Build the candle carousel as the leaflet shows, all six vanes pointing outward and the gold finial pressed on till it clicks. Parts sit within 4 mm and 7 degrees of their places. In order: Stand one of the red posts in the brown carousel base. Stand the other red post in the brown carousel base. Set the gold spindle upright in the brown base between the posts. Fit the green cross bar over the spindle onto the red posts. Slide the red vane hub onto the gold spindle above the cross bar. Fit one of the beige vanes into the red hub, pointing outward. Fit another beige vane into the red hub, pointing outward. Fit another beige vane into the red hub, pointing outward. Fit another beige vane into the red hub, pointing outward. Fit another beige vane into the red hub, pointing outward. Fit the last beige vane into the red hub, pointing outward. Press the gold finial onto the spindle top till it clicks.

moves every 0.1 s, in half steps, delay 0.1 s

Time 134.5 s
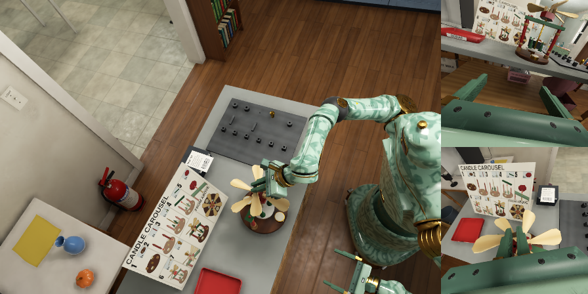C560 R475745337425566504504499600010e550728396 L536812281413516547547497588110e645785220

R505524481
R503512493
R502506498
hold
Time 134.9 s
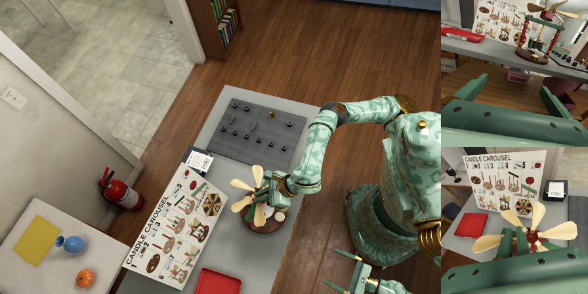C560 R476750331425566501501500600010e549731393 L536812281413516547547497588110e645785220

hold
R502498502
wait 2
R501502510498500500500
R503504518494500501500
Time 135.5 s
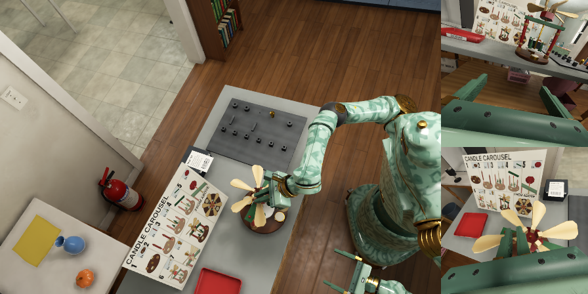C560 R476751331425566501501500600010e549731394 L536812281413516547547497588110e645785221

R501504518492500501500
R500502514494500501500
R501506508
R502510502
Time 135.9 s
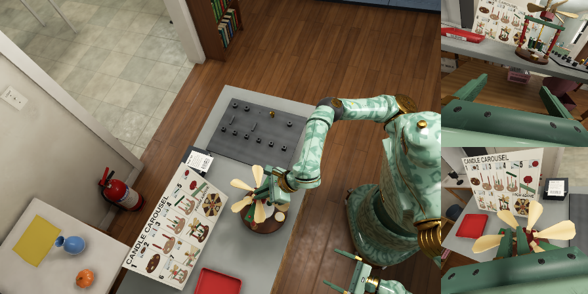C560 R476752335424565498501505600010e547732400 L536812281413516547547497588110e645785221

R500512500
R500510500
R502512500
R502514500
